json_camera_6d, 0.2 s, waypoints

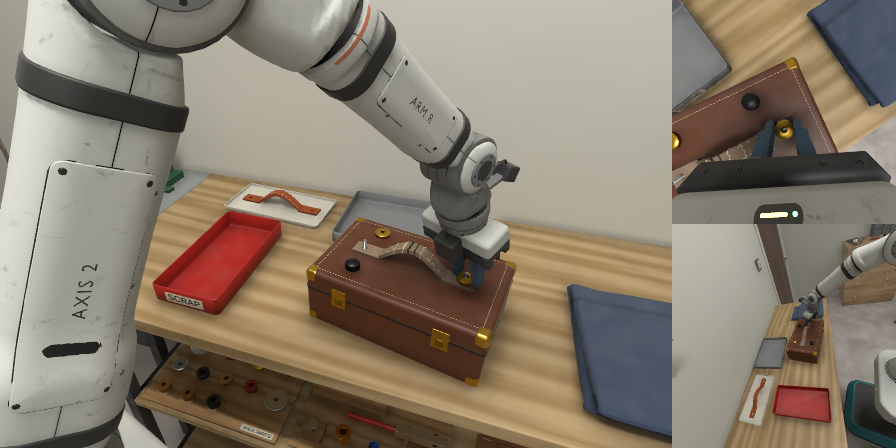R 203 74 646, 27 68 69, 63 41 -65, 26. Camera 1355, -1 -83 -56
{"arm": {"position": [0.203, 0.074, 0.646], "rotation": [0.727, -0.610, 0.316, 0.633, 0.415, -0.654], "gripper": 0.026}}

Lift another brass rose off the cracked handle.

{"arm": {"position": [0.203, 0.063, 0.637], "rotation": [0.726, -0.611, 0.316, 0.633, 0.415, -0.654], "gripper": 0.000}}
